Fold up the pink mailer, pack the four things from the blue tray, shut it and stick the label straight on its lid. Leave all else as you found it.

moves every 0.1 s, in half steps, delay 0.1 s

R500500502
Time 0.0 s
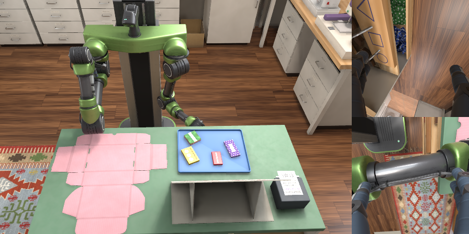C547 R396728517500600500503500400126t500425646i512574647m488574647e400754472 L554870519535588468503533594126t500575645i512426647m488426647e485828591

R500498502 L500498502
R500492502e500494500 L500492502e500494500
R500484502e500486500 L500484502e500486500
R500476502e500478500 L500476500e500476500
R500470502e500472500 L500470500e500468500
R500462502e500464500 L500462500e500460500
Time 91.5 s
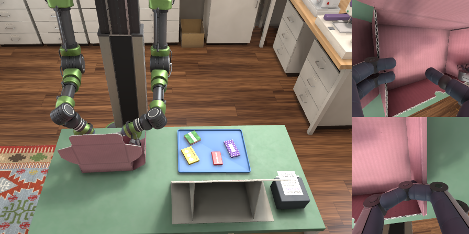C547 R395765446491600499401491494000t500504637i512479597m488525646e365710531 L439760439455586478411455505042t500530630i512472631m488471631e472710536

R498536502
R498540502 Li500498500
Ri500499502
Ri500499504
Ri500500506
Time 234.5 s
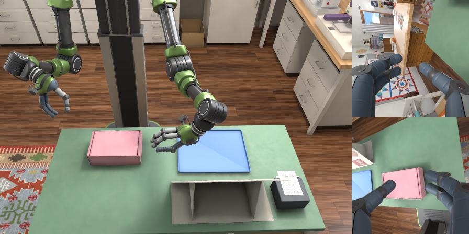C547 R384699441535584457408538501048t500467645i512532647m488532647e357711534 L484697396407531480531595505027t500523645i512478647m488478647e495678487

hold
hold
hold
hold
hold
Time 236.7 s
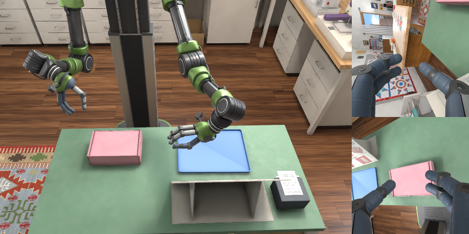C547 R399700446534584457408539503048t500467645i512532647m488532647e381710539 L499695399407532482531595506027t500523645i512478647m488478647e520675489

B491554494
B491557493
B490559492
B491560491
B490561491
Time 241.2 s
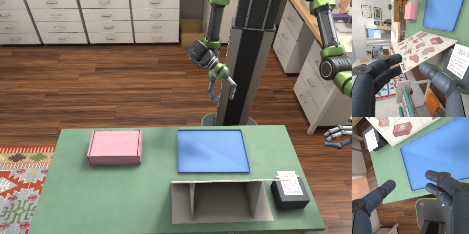C547 R554707471526584452409538518048t500467645i512532647m488532647e547718567 L645703408405531497531595501027t500523645i512478647m488478647e676683494

R499552504e498552498 L499550504e500548498
R500550502e498552498 L500550502e501548496
R500552502e498552498 L500550502e501548496
R500552502e498552498 L500552502e501548496
R500550502e499552496 L499548504e498548498
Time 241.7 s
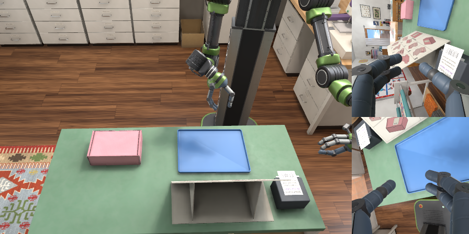C547 R554721471526584452409538518048t500467645i512532647m488532647e547730568 L645717408405531497531595501027t500523645i512478647m488478647e676694494

R500550502e499552496 L499550504e498548498
R500550502e498552498 L499548504e498548498
R499552504e498552498 L500550502e500548498
R499550504e499552496 L500548502e501548496
R500550502e499552496 L500550502e499550496
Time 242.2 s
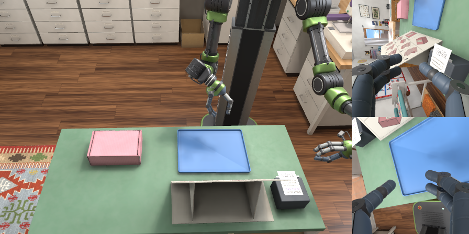C547 R554732471526584452409538518048t500467645i512532647m488532647e548741568 L645728408405531497531595501027t500523645i512478647m488478647e676706494

R500552502e499552496 L499552504e498550498
R500552502e498552498 L499552504e498550498
R500552502e498552498 L499550504e498548498
R500546502e497550493 L500544502e499546496
R500536502e496548489 L500534502e499544496
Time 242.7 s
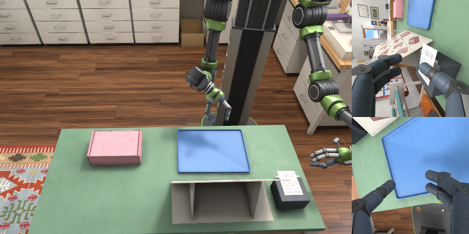C547 R554742471526584452409538518048t500467645i512532647m488532647e548752568 L645738408405531497531595501027t500523645i512478647m488478647e676717494

R500522502e496534489 L498522502e499530496
hold
hold
hold
L500532502
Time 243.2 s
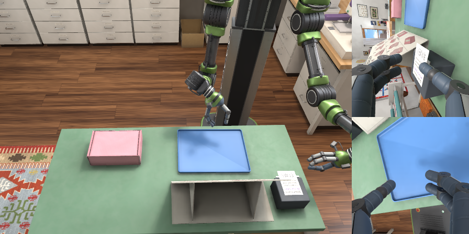C547 R554748471526584452409538518048t500467645i512532647m488532647e547759567 L645744408405531497531595501027t500523645i512478647m488478647e676724494

L496564501
L488580500
L476570499
L465546501
L459528502
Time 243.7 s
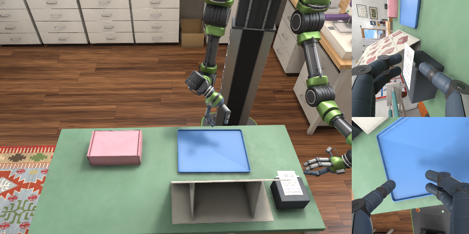C547 R554748471526584452409538518048t500467645i512532647m488532647e547759567 L643755408405531497531595501027t500523645i512478647m488478647e676724494

L457512502
L457504502500500500500
L457500502
L461500503
L473500503
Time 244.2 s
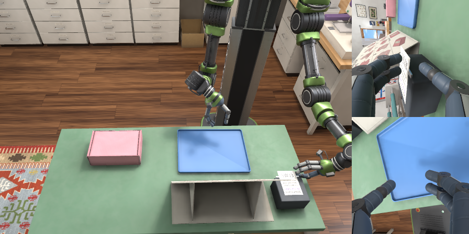C547 R554748471526584452409538518048t500467645i512532647m488532647e547759567 L634759408405531498531595501027t500523645i512478647m488478647e671726495

hold
hold
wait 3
L500496502
L502494502
hold
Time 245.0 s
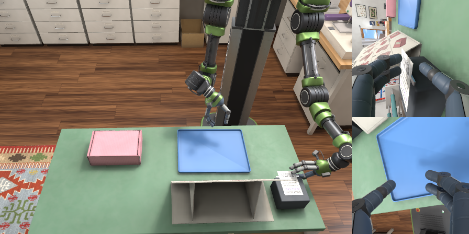C547 R554748471526584452409538518048t500467645i512532647m488532647e547759567 L631760408405531497531595501027t500523645i512478647m488478647e670726495

hold
hold
L500498502t500497500i500505500m500504500
Lt500496500i500506500m500505500
Lt500496500i500506500m500505500
Lt500496501i500506500m500505500
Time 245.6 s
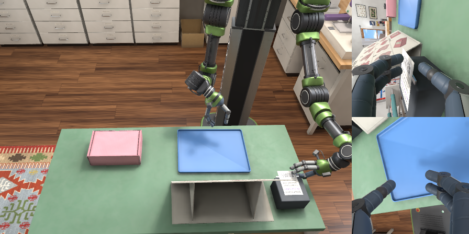C547 R554748471526584452409538518048t500467645i512532647m488532647e547759567 L631759407405531497531595501022t500521645i512482647m488481647e670726495

Lt500496501i500506500m500505500
Lt500495500i500506500m500505500
Lt500494500i500506500m500505500
Lt500494500i500506500m500505500
Lt500494500i500506500m500505500
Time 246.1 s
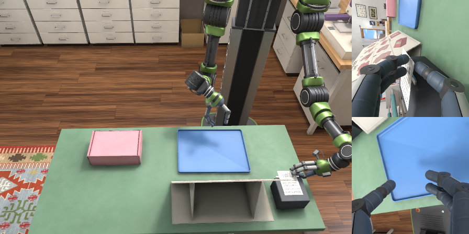C547 R554748471526584452409538518048t500467645i512532647m488532647e547759567 L631759407405531497531595501007t500514646i512490647m488488647e670726495

Lt500494500m500505500
Lt500498499i500502499m500501499
Lt500494497i500507497m500504498
Lt500488493i500511494m500508495
Lt500485492i500514493m500511495
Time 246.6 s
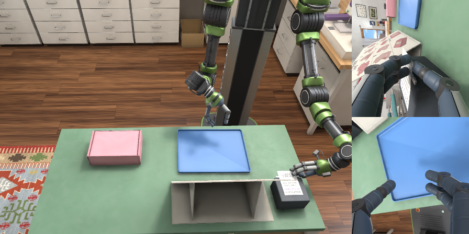C547 R554748471526584452409538518048t500467645i512532647m488532647e547759567 L631759407405531497531595501000t500509646i512494647m488493646e670726495

hold
R500498502 Li500514493
hold
hold
L502490500
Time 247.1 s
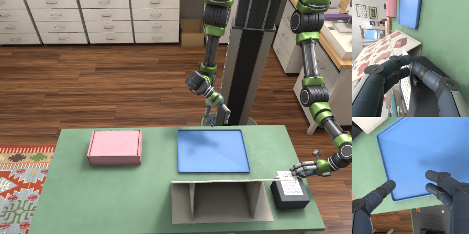C547 R553748471526584452409538518048t500467645i512532647m488532647e547759567 L631759407405531497531595501000t500507644i512494647m488494645e670726495

L502480500
L502470498
L502466498
L503462496
L503458496
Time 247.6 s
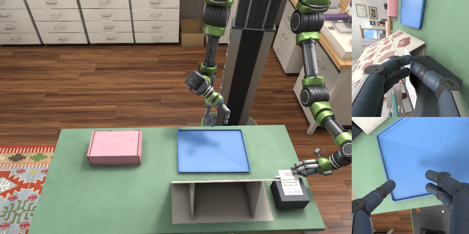C547 R553748471526584452409538518048t500467645i512532647m488532647e547759567 L631755407405531497531595501000t500507644i512495647m488494646e670725494

L501452496
L499450496
L499448496
L499450496
L498464498
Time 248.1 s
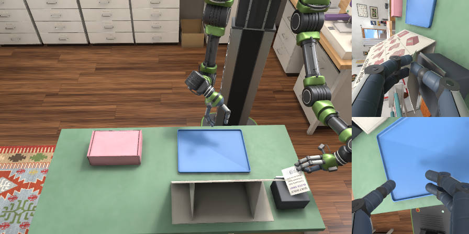C547 R554748471526584452409538518048t500467645i512532647m488532647e547759567 L631745405405531497531595501000t500507644i512495646m488494646e670723492

hold
hold
hold
hold
R500496502 L502496502
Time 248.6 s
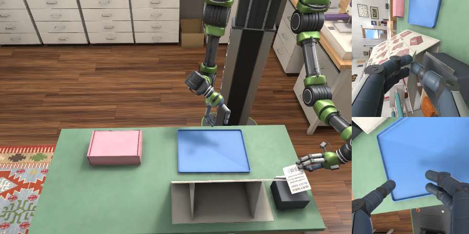C547 R554748471526584452409538518048t500467645i512532647m488532647e547759567 L631741405405531497531595501000t500507644i512495646m488494646e670721491

R500488502e498490498 L502488502t500488494i500514493e500486498
R500476502e498478498 L500476502e500474498
R500462502e500462498 L500462502e498458498
R499450504e498452498 L499450504e498450498
R499438504e497446493 L499438504e501442496
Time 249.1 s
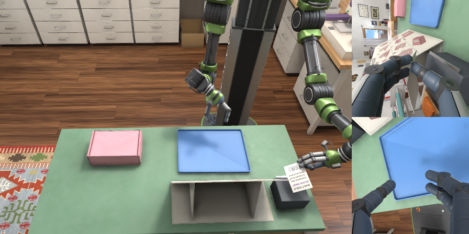C547 R553744471526584452409538518048t500467645i512532647m488532647e547756566 L631737405405531497531595501000t500507644i512495646m488494646e670718491

R500434502e498444491 L499434504e499440496
R500436502e498444491 L500434502e499440496
R500444502e499446496 L500442502e501442496
R500448502e500448498 L500446502e500444498
R500448502e500448498 L499446504e500444498
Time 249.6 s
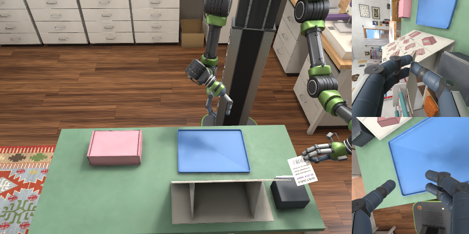C547 R553731471526584452409538518048t500467645i512532647m488532647e547744566 L631724405405531497531595501000t500507644i512495646m488494646e670707491

R500446502e498446498 L499444504e500444498
R500448502e500446498 L499446504e500444498
R500446502e500446498 L500448502e500442498
R500448502e500446498 L500448502e501442496
R502446502e500446498 L500446502e501442496
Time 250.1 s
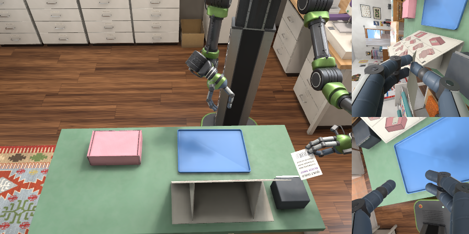C547 R553721471526584452409538518048t500467645i512532647m488532647e547733566 L631714405405531497531595501000t500507644i512495646m488494646e670695491

R502444502e498446498 L500444502e501442496
R499444504e498446498 L501444504e500442498
R499446504e498446498 L501444504e500442498
R499446504e498446498 L499444504e500444498
R500448502e500448498 L500446502e499444496
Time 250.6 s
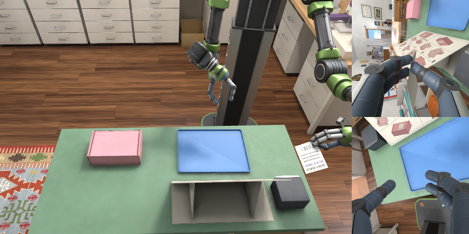C547 R553708471526584452409538518048t500467645i512532647m488532647e547721566 L631701405405531497531595501000t500507644i512495646m488494646e670684491

R500452502e500448500 L500452502e498444498
R500462502e503450505 L500462502e500446498
R500474502e501464504 L499474504t500489495i500515493e500462500
L499486504
hold
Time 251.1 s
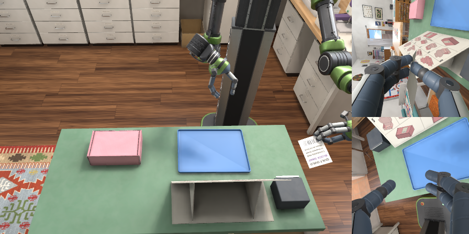C547 R553700471526584452409538518048t500467645i512532647m488532647e547711567 L631693405405531497531595501000t500507644i512495646m488494646e670673491

hold
R494540480511492496500 L493520537
R488582459524484490500 L486542573
R482618446536478484500 L479564600
R482628448538476481500 L474566605
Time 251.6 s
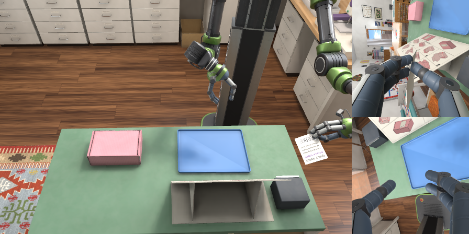C547 R553706468529586458409539517048t500467645i512532647m488532647e546710564 L630696410405531497531595501000t500507644i512495646m488494646e669679496

R486634457539474477500 L464564603500504498500
R490628466539474475500 L450562600499506496500
R496588481528482481500 L434556597500506492500
R499544494 L423556593500508490500
R502510502505498497500 L413552591500510488500
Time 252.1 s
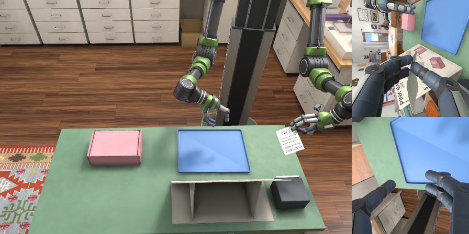C547 R551733459549587492414550513048t500467645i512532647m488532647e539704547 L619711433406534499534594500000t500507644i512495646m488494646e665696515

R501500504 L409550591498510487500
L405550590498510487500
L406550588498510487500
L404552587498510487500
L406552588498510487500
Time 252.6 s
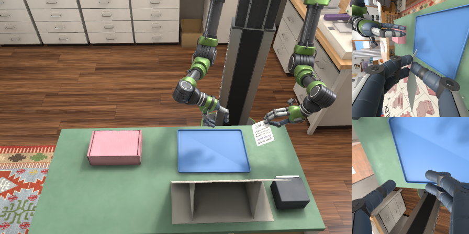C547 R551734459550587493414550513048t500467645i512532647m488532647e539703546 L601722450410542505542591497000t500507644i512495646m488494646e657704530

L406552588498508487500
L406550588500508488500
L406550588500508488500
L413548583498510487500
L440534560
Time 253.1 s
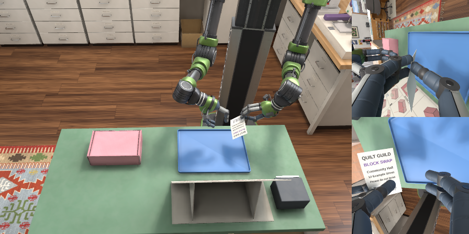C547 R551734459549587493414550513048t500467645i512532647m488532647e539703546 L579735470415552511551586493000t500507644i512496646m488494646e652708542

L470518531499504496500
hold
hold
hold
hold
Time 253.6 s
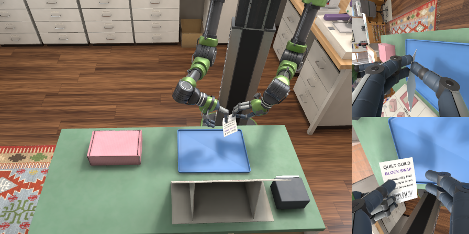C547 R551734459549587493414550513048t500467645i512532647m488532647e539703546 L573738475417554512554584491000t500507644i512496646m488494646e650708544

Li500515492
R502496502
R506494503 L502498502
R506492503
hold
hold
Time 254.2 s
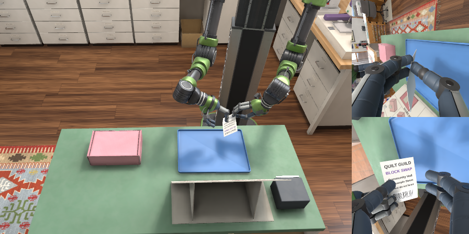C547 R551734459549587493414550513048t500467645i512532647m488532647e539703546 L573738475417554512554584491000t500507644i512496646m488494646e650708544

hold
hold
B500497500
B501492501
B502485503
B503478504
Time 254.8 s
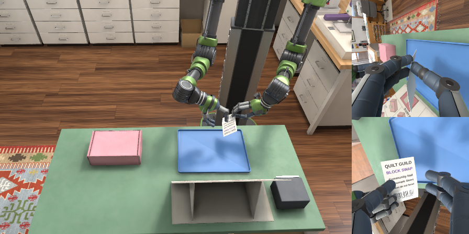C547 R550733459549587493414550513048t500467645i512532647m488532647e538703546 L572738475417554512553584492000t500507644i512496646m488494646e649708545

B504472504
B505466504
B505461506
B506456507
R499498504 L499498504 B507451508
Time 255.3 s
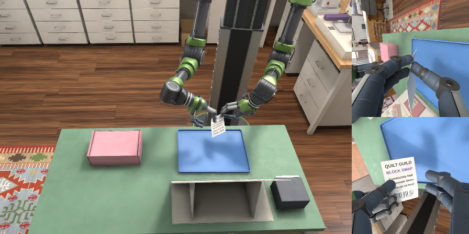C547 R535733458550587494414550511048t500467645i512532647m488532647e523703545 L556738474417554511554584493000t500507644i512496646m488494646e634708545

B508447508
B508443509
B508439509
B509435509
B510433510
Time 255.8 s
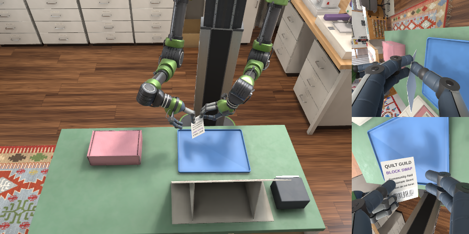C547 R510733456550587495414550509048t500467645i512532647m488532647e496703543 L531738473416554508554584494000t500507644i512496646m488494646e607708546

B510431510
B510430511
B510429511
B510429511
B510429510
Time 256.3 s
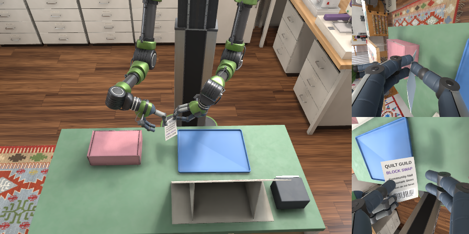C547 R478733452550587497414550505048t500467645i512532647m488532647e462703538 L498738469416554505554584496000t500507644i512496646m488494646e573708546

B510431510
B509432510
B509434510
B509436510
B509440509
